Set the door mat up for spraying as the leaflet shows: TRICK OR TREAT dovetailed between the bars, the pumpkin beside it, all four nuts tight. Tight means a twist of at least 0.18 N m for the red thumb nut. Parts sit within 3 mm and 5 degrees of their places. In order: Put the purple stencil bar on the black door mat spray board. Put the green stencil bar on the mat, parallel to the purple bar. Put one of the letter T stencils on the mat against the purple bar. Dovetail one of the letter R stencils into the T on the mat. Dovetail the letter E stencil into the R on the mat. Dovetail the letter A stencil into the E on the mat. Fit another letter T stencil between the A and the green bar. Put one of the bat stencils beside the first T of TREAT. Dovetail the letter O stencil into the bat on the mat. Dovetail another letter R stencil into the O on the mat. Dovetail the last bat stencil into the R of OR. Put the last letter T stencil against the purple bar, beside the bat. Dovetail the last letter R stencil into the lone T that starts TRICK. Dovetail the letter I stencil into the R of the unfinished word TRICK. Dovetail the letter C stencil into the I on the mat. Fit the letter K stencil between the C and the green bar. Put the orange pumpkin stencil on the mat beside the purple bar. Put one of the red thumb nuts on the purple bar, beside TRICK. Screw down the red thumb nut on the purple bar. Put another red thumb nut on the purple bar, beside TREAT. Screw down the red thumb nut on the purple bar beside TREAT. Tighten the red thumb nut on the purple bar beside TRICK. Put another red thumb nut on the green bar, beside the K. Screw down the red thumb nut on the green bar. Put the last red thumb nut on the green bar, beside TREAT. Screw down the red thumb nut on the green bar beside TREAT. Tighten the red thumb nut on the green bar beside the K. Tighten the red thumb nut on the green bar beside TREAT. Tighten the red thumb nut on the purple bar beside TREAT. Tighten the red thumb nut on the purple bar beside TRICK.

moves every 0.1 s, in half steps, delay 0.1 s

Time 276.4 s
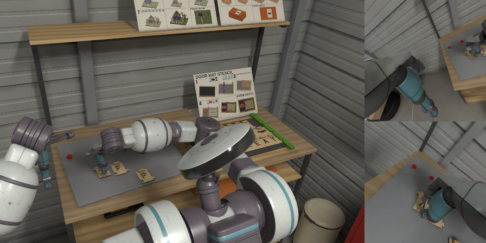C532 R420739529501600500454501589023t521536653i530579654m506580655e536700553 L389677447500600500566500425119t521514652i530370654m506370654e379700347

R502516499
R502526499
R500528500
R500526500
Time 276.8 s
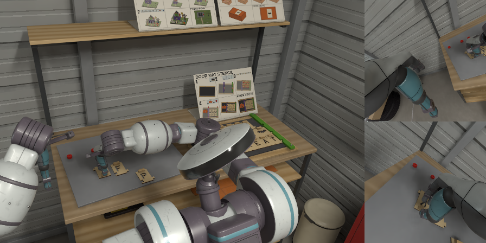C532 R420742529500600500454500589023t521536653i530579654m506580655e536702554 L389677447500600500566500425119t521514652i530370654m506370654e379700347

R500520500
hold
R500504500i500501500
Rt501501500i500499500m500498500
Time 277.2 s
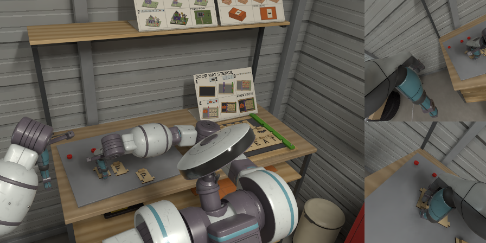C532 R420746529500600500454499589023t521536653i530579654m506580655e537705554 L389677447500600500566500425119t521514652i530370654m506370654e379700347

Rt501504500i500496500m500495500
Rm500495500
Ri500496500m500495500
Rt500503500i500495500m500495500
Ri500495500m500495500
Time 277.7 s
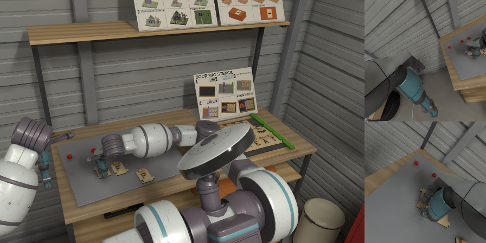C532 R420746529499600501454499589015t522540653i530576655m506575655e537705554 L389677447500600500566500425119t521514652i530370654m506370654e379700347

Rt500503501i500495500m500495500
Rt500498501i500494500m500499500
Ri500494500
Rt500502499i500498499m500498499
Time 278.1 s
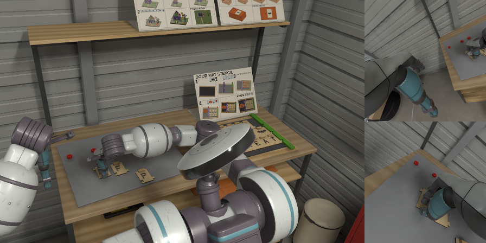C532 R420746529499600501454499589010t522541654i530571655m506571655e537705554 L389677447500600500566500425119t521514652i530370654m506370654e379700347

Rt501513496i500494497m500495498
Rt502523493i500489495m501493497
R500502500t503529490i499484494m501491496
R500488500e497484499
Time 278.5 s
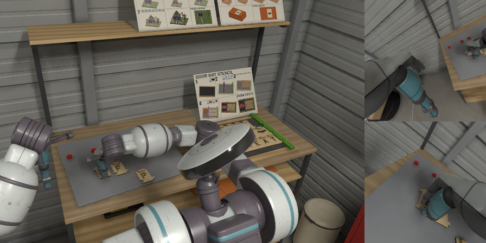C532 R420746529499600500454499589007t522542653i530569654m506569654e537705554 L389677447500600500566500425119t521514652i530370654m506370654e379700347

R501470502t502526491
R512446504i500484493
R522432510500498500500
R533446515500490500500e537470515
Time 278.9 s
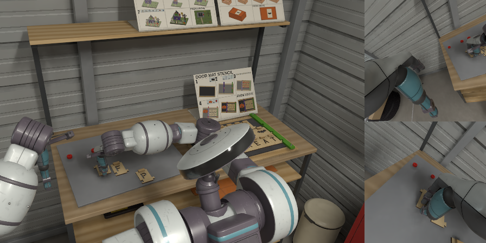C532 R422738529500600500454500589006t522543653i529570655m506570655e539699555 L389677447500600500566500425119t521514652i530370654m506370654e379700347

R540472520500480500500
R552490524499472498500
R564496531499466498500
R574498537500464500500e609512525
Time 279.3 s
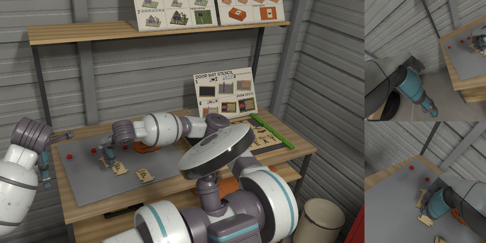C532 R430732533500600501442500582006t522543653i529570654m506570655e549698558 L389677447500600500566500425119t521514652i530370654m506370654e379700347

R581500537498464501500e621512522
R584502538498464501500e622514515
R582502539497464499500e617516508
R581500540499464498500e616516502
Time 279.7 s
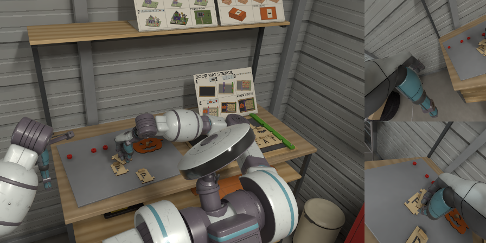C532 R449732542500600501420499561006t522543653i529570654m506570655e580701563 L389677447500600500566500425119t521514652i530370654m506370654e379700347

R581500537499464498500e610516496
R582500539497464499500e611514491
R582502539497464499500e604514486
R581500540498464501500e599512482
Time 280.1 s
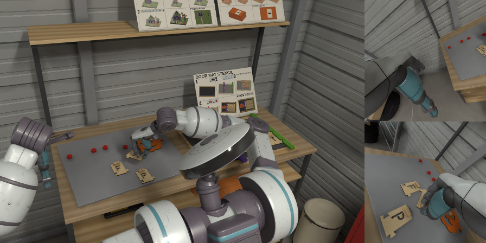C532 R464732549500600501408500540006t522543653i529570654m506570655e598703562 L389677447500600500566500425119t521514652i530370654m506370654e379700347

R581502540497464499500
R582500539497464499500
R581500537499464498500
R582502539499464498500
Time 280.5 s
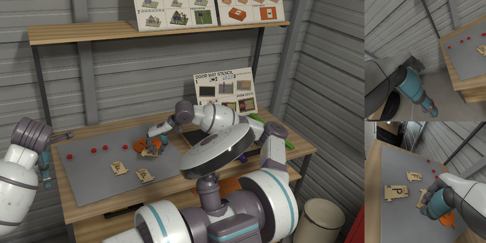C532 R482731557500600501401499514006t522543653i529570654m506570655e618706558 L389677447500600500566500425119t521514652i530370654m506370654e379700347

R581502540499464498500e561504477
R581502540497462499500e556502477
R581500540497462499500
R581500540498464497500
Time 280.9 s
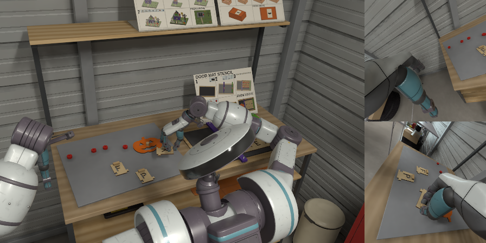C532 R500732565499600501401499487006t522543653i529570654m506570655e632708552 L389677447500600500566500425119t521514652i530370654m506370654e379700347

R582500539498464497500
R582502539499464498500
R581502540499464498500e525496487
R581502540498464497500
